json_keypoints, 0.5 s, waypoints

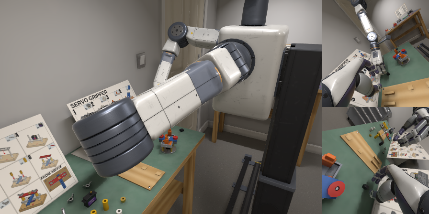R 474 78 56, 26 1 -96, -3 100 0, 24, tips 15 28 125, 23 66 125, 6 66 125, -10 40 66, -22 39 60. L 421 226 163, 13 -38 -92, -27 87 -40, 30, tips 15 -24 125, 23 -69 126, 7 -69 125, -10 -41 66, -21 -39 60. Base. Camera -71 757 596, 48 -78 -39, -86 -52 -1
{"right": {"points": [442.2, 77.2, 172.0, 474.6, 56.2, 56.2, 473.3, 100.1, 56.3], "thumb": [15.0, 27.5, 124.6], "index": [23.5, 66.4, 125.5], "middle": [6.2, 66.4, 125.2], "ring": [-9.8, 40.1, 66.1], "little": [-21.5, 38.9, 59.7]}, "left": {"points": [405.9, 271.5, 272.3, 414.3, 247.3, 152.5, 427.9, 203.8, 172.6], "thumb": [14.8, -24.4, 124.5], "index": [23.4, -69.5, 125.7], "middle": [6.5, -69.0, 125.3], "ring": [-9.9, -40.5, 65.6], "little": [-21.3, -38.8, 59.5]}, "base": [0.0, 0.0, 0.000]}

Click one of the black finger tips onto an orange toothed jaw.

{"right": {"points": [441.9, 75.7, 135.3, 474.5, 54.9, 19.6, 472.8, 99.0, 19.6], "thumb": [15.1, 27.3, 124.8], "index": [23.6, 66.4, 125.8], "middle": [6.0, 66.7, 125.6], "ring": [-10.1, 40.1, 66.6], "little": [-21.4, 38.8, 59.9]}, "left": {"points": [406.3, 271.3, 272.1, 414.6, 247.2, 152.3, 428.3, 203.7, 172.3], "thumb": [15.4, -23.7, 124.5], "ring": [-9.9, -40.4, 65.6], "little": [-21.0, -39.0, 58.7]}, "base": [0.0, -0.1, 0.000]}
